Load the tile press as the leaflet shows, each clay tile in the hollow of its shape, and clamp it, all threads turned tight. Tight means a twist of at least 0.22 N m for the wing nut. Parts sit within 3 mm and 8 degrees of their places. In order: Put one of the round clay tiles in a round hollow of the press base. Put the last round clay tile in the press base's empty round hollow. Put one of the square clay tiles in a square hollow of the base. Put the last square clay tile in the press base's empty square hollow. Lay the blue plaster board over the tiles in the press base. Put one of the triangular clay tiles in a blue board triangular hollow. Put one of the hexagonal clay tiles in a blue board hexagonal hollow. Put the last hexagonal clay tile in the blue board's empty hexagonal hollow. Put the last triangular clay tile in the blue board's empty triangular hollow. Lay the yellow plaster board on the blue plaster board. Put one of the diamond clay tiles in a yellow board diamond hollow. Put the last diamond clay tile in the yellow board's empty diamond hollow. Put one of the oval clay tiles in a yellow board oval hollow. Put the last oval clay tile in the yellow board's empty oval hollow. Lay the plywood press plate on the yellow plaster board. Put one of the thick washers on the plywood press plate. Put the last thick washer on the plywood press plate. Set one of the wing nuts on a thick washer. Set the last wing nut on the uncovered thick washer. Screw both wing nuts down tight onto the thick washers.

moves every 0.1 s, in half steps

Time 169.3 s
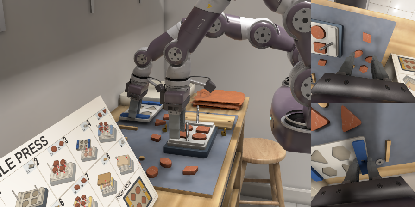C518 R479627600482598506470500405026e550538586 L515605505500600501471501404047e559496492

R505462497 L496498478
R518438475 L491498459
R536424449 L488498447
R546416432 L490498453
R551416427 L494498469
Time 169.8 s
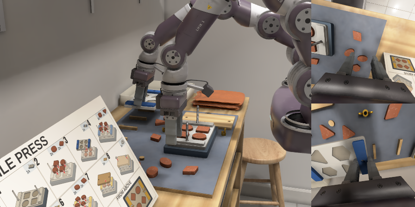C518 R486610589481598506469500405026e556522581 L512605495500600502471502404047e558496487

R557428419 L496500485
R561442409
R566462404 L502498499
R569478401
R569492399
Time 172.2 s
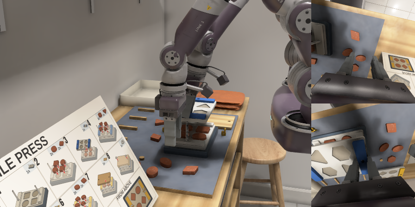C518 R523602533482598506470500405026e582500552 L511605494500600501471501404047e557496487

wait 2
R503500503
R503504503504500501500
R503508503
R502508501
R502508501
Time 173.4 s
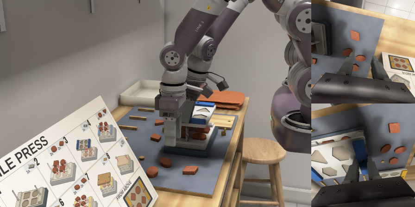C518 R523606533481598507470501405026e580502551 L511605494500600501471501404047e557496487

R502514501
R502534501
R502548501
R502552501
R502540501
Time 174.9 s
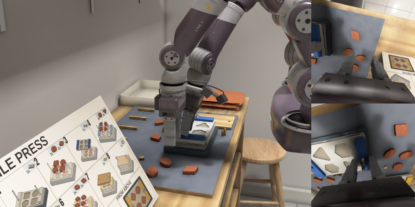C518 R523614534482598507470501405036e575507549 L511605494500600501471501404047e557496487

R513410527497500497500 L499492542501504502508
R521420556498500492500 L495490576501506504500
R530444583497500490500 L490488604503510505500
R536470606497500488500 L489488623506512507500
R542488621497500488500 L489490631506512507500
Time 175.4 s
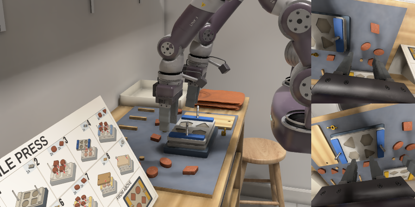C518 R530599553489599503470500405036e586495561 L509603519496600503463502407055e557497496

R544498627499500488500 L487492638506512507500
R543500625499500490500 L486494636506514507500
R545504623499500490500 L488496634506514507500
R545510623499500490500e502496553 L488498634506514509500
R541520615499500490500e491504552 L488504634506514509500
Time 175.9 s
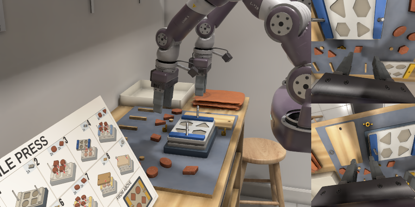C518 R541601585497600500470499404036e590492576 L505602554490599507452502412055e555504513

R538530604500502492500e487512551 L487510632506512509500
R529528577e487514538 L489522615504510507500
R519520549501500498500e488510526 L491530598504508507500
R510510522e491508513 L491540585505508505500
Re495504503 L492550579505506505500
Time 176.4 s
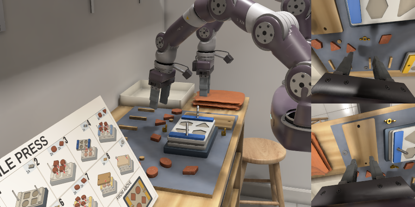C518 R546606600500600499470499405036e587495585 L503610583486598511445502417055e551518530

L492558570503506503500
L495562566503504503500
L495552551503504503500
L497536536
L498518517
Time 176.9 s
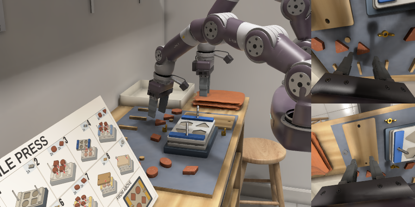C518 R546606600501600500470500405036e587495585 L501623597485598512442501418055e549536540

hold
hold
hold
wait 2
R501498496 L500500494
hold
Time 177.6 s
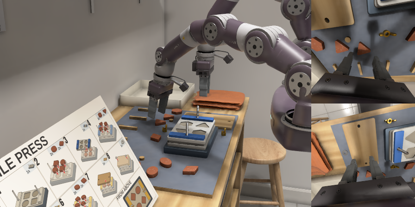C518 R546606600501600500470500405036e587495585 L501623597485598513442501419055e549537540

R501498496 L501498496
hold
hold
L502510499
L502522499501500502500
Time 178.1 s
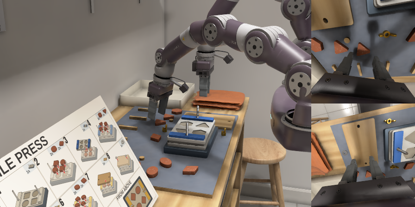C518 R546606600501600500470500405036e587495585 L501625597485598512442501418055e548538540

L502528499
L502526499
L501516498
L499506498500500500481
hold
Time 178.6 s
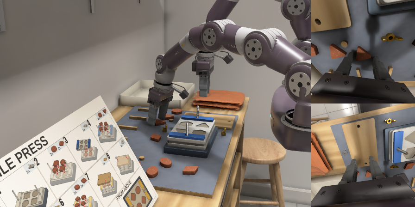C518 R546606600501600500470500405036e587495585 L501630597484598512442501418055e548542541

hold
hold
hold
hold
R499498498502502499500 L501496498
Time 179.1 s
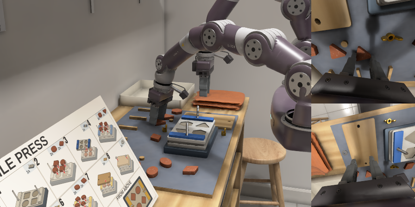C518 R546606600501600500470500405036e587495585 L501630597484598512442501418039e548542541

R493496506500512500500 L501482498
R485492514500526500521 L503464495500504500500
R474486527500548500500 L511452479498524499500
R465484538500566500500 L520446458493546498500
R459488542500576500500 L526446441493560496500
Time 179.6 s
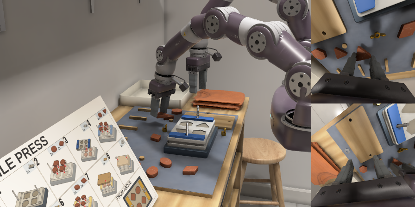C518 R539604607501600499435500424057e584496588 L504620591488598513425499434039e549532538

R456492545500582500500 L528448435493568496500
R458500544501582502500 L530458434493572496500
R458510544501580502500 L531468436495574495500
R458532544501576502500 L531480438497574495500
R460554544501570502500 L529488439497574495500
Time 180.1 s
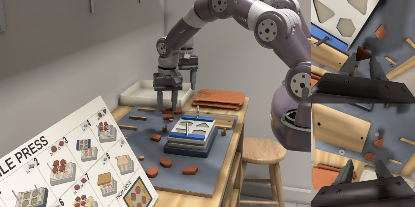C518 R527608619501600498401501488057e576505596 L511611575499599514400500494039e551516527

R467572538501554502500 L531496436498574494500
R472578528501538502500 L531498436501574496500
R480566518502524501500 L531502436503570495500
R490548511502512501500 L531504436505564495500
R497526503 L529506437505558497500
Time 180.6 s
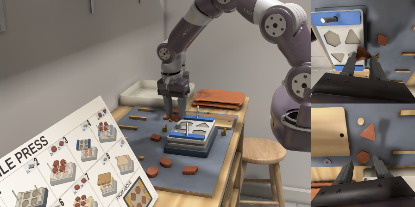C518 R521625626501600498401501515057e566519603 L518612559511598513416502554039e552510518

L528508441505550497500
R501498498501500502500 L523508455503536497500
L514508467502524499500
L508504483
L502500493500504500500
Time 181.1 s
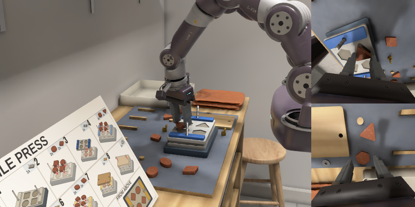C518 R521626625500600499401500515057e566520603 L522614550515598513432501573039e552508514

L501498498
hold
R501500498
R501510498501502498500 L502506499502500499500
R502520499 L502512499
R502526499 L501516498502500501500
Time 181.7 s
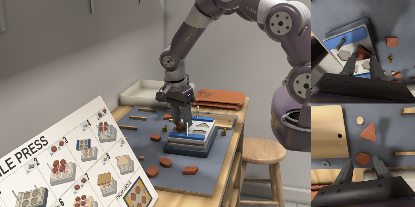C518 R521628625501600499401501516057e565521603 L522615550516598514432501574039e551509514

R501526498 L501516498
R501516498 L501510498
R499504498500500500481 L502504499500500500506
R502500499
hold
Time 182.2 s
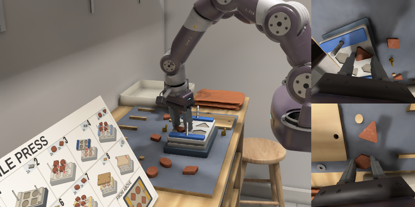C518 R521632625501600499401501516040e563524604 L522618550515598514432500574045e550510514

hold
R501496498 L501496498
R501482498 L501482498
R501462498 L499466496
R502432499500502500500 L490456486498492501500
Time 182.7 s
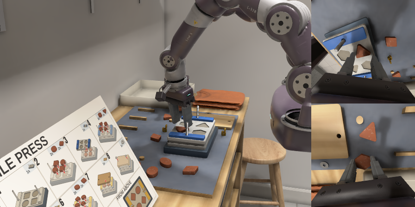C518 R521627625501600499401501516040e565522603 L522614550515598514432500573045e552508513

R501408498 L478456471496482501500
R503400487500502500500 L455470448492466500500
R503408472500504500500 L435486426488452501512
R504434443500506500500 L421496413486442504500
R506462414499506498500 L415498405485436504500
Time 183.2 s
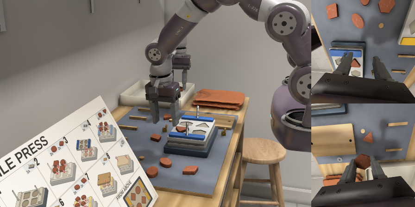C518 R522606617501600499402501520040e572508596 L506608533509599510409504540057e549506505

R509484392499506498500 L414500403485434506500
R510494382500506500500 L415502405486436508500
R511498375498506501500 L423510413488442509500
R511500375498506501500 L435524426492450508500
R511500377498508499500 L456546452493466506500
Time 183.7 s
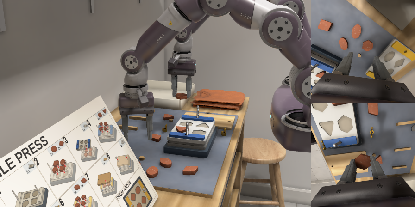C518 R524605586501600500403501525040e575501580 L485612511501600503401501489057e539511496

R512500381498508499500 L476564473497480503500
R509504394498506501500 L491562490499492502500
R510512411498504501500 L499548496
R508528436 L502526499499500502500
R505544457498502501500
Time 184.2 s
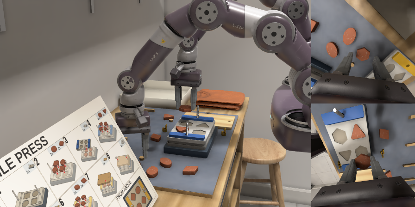C518 R526609563501600500404501530040e575501568 L483624508499600502401500483057e533519496

R503546479
R502538491
R503522497 L502498501
hold
hold
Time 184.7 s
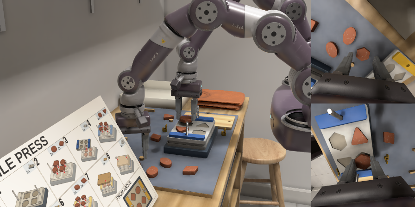C518 R526616561501600499405501530040e571506566 L483624509499600501401500483057e533519496

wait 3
R501498502 L502498501
L503498503
R502498501
hold
R502498501
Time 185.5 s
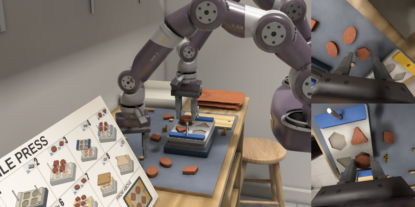C518 R526616561501600499405501530040e571506567 L483624509499600501401500483057e533520496

hold
R502502501 L502504501
R502510501502498499500 L502516499
R502514501 L502526499499502498500
R502516499 L502528499
R502512499 L502522499
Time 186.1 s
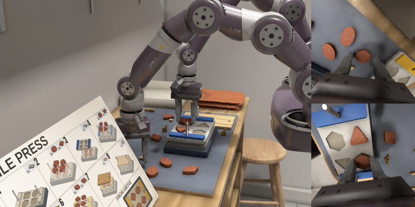C518 R526619562501600500404501529040e570507566 L483629509501600501401501484057e531523496

R502508499 L502510501
R502502501500500500505 L502502501501500502480
hold
hold
R502500499
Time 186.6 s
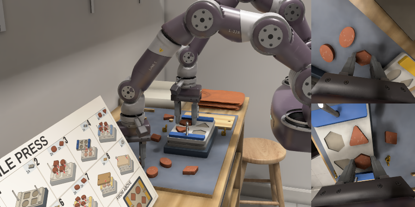C518 R526620562501600500404501529045e569508566 L483631509500600501401500484040e531524497

R502490499 L502490499
R504474499 L502472499
R502460508500494500500 L512446507500502500500
R497454521500484500500 L532422520500508500500
R487460547500468500500 L550404532499512498500
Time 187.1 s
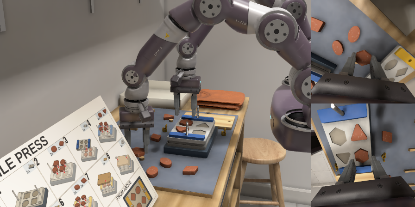C518 R525612564501600500402501521045e572504568 L487618512499600502401499488040e536516497

R480476572500450500500 L557394537499514498500
R472490590500434500510 L566404545499516498500
R469496601502426499500 L581426557499520498500
R470500605502424499500 L596456566499524498500
R468500608502422499500 L606478571499528498500
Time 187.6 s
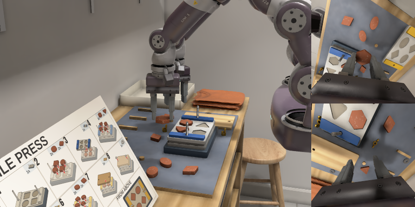C518 R517610590502600500409502459055e569507580 L508599525499600501400499506040e555499500

R469504603502426501500 L608494571501528498500
R473514592502432501500 L603500568501526498500
R478532572502446499500 L592510559501524498500
R486556547502464499500 L574524547501520498500
R492564523501482502500 L550538532501514498500
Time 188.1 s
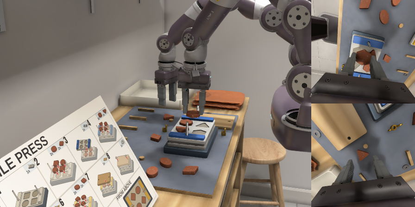C518 R511619609502600500439501421055e563517591 L531603541500600501404500526040e567496507

R498556507 L535552522501508498500
R501534498 L522556513
R501514498 L514548505500502500500
L506532500
L504514499
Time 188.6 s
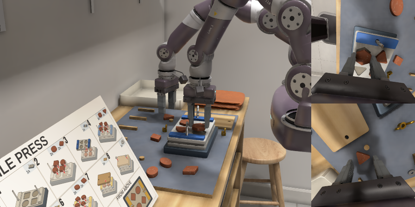C518 R511625609501600500440501420055e560522593 L535615543501600500404501529040e564501513

hold
hold
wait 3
R501498496 L499498498
hold
L501498498
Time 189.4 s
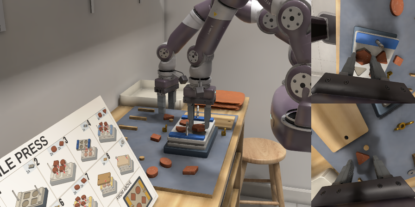C518 R511625609501600500440501420055e560522593 L535615543501600501404501529040e564502513

hold
hold
R502510499 L502506499502500499500
R501522498 L504512499504500501500
R501528498 L504514499504500501500
R501526498 L502514499
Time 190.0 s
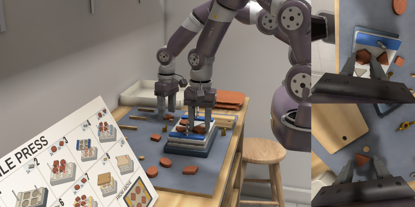C518 R511629609501600500440501420055e559524593 L535617543501600503404500529040e563502514

R504518499 L502510499
R502506499500500500481 L502504499500500500510
L501502498502500499505
L501502498
L501500498500500500500
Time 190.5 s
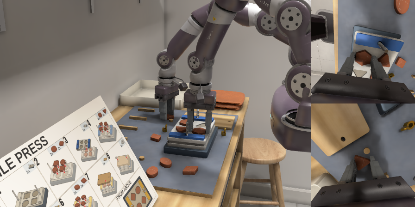C518 R511632609501600500440501420039e558526593 L535619543501600503404500529045e562503514

R501496498 L502496499
R502482499 L502482499
R503460495500498500500 L499462498500498500500
R515432478500484500500 L488438493501482502500
R526412458500470500500 L469424485501464504500
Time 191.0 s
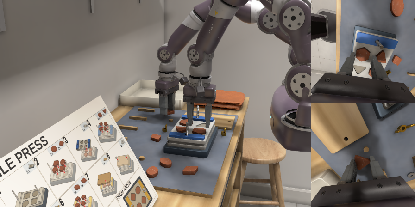C518 R512624607501600500443501418039e561520591 L534611543500600503403500524045e565499511

R533396444500460500500 L443428472503452505500
R537396436500454500500 L419448459503444505497
R544416422499442498500 L399474452503442505500
R552440408501428498500 L385492448502440508500
R558470400501422498500 L384500446504440507500
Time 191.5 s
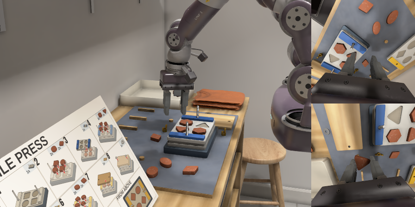C518 R522602589500600501488501401039e576501580 L512600533494600505403496475042e560497503

R563488394499420498500 L384500444506440509500
R560498397499422496500 L386500445506442509500
R557504402499424498500 L384500446506440507500
R549516419499438498500 L384502446508440506500
R537530436499454498500 L389504447508444508500
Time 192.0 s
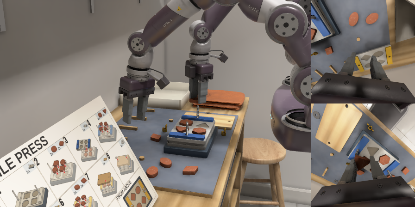C518 R537602564499600502553502415039e586495568 L481600519487599506431495428042e544506498

R528546456498466499500 L400514452508452506500
R520556472498478499500 L415528460505462505500
R510554485 L427542467505470505500
R504542493500496500500 L434550470505476505500
R503522497 L441558472503478505500
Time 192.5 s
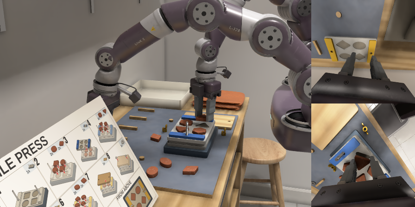C518 R540615556500600502568501426039e580500563 L458608509482598507459499409042e530522493

R504506499 L446560475503482505500
L459550480503486503500
L472534487501490502500
R502498501 L486518495501496502500
hold
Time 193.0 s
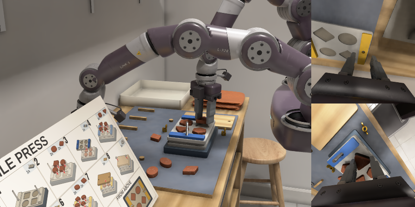C518 R541616556500600502568501426039e580501563 L447619504480598507470500405042e522536491

hold
hold
hold
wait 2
R503498503
L503498503
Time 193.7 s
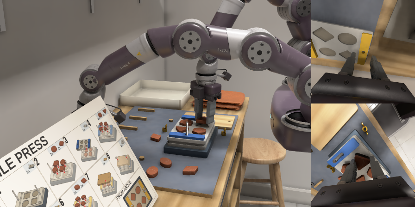C518 R541616556500600502568501426039e580501563 L447619504480598507470500405042e522536491

hold
hold
hold
R500508500498500499500
R499516498496500499500
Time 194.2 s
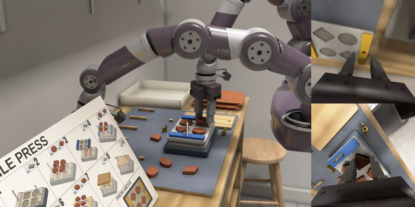C518 R541616557501600501568501426039e579501563 L448619504479598507470500405042e522536491

R500518500
R502516501
R502510501 L504496499
R502504499500500500506
hold
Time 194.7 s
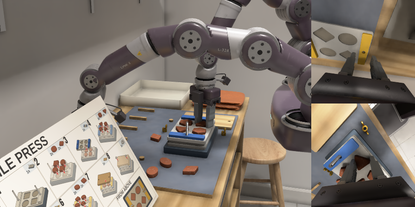C518 R541620556501600500568500426044e577503563 L448619504479598507470500405042e522536491

hold
hold
hold
R502482501
R503462503
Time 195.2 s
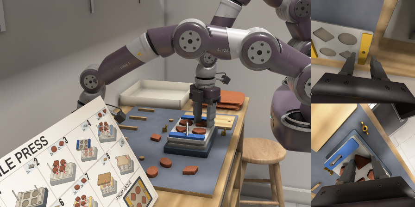C518 R540618556501600500568500426045e577503563 L448619504480598507470500405042e522536491

R504438514500504500500
R507424533500510500500
R509436566500514500500
R513458596500516500500
R515482614499518498500
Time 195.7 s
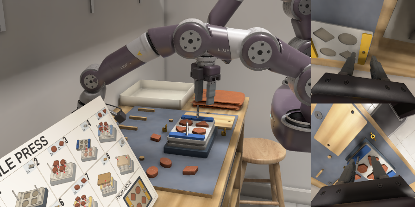C518 R542603572500600499559499420045e588494571 L448619504480598507470500405042e522536491

R516496622501520498500
R516506616502518499500
R517512605502514499500
R513512581502510499500
R508510554502506499500
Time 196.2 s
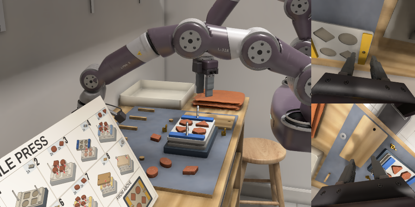C518 R545605598501600498548498413045e588495584 L448619504479598507470500405042e522536491

R505506528
hold
L502498499
hold
R502500499 L502500499
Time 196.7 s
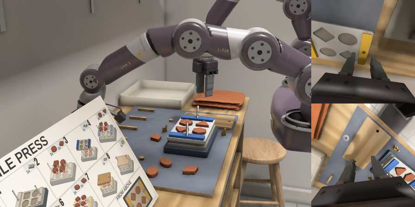C518 R545606600501600499548498412045e588495585 L448619504479598507470500405042e522536491

L502510499500498500500
L502520499501498498500
L502524501
L500522500
L502516499
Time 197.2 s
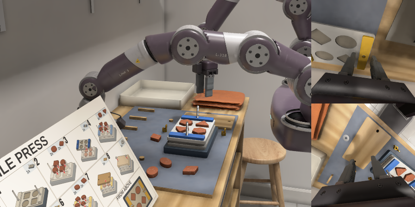C518 R545606600501600499548499412045e588496585 L447625504481598507471501404042e521540491

L502506499500500500460
L502500499500500500460
L502498499500500500475
hold
L502496499
L502482499
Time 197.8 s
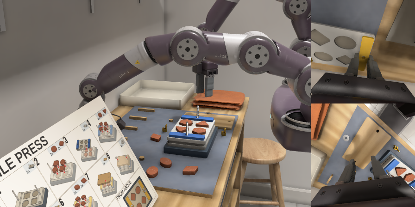C518 R545606600501600499548499412045e588496585 L447625504481598507471501404025e521540491

L507462502
L530438513
L558422522
L578414531
L586416535
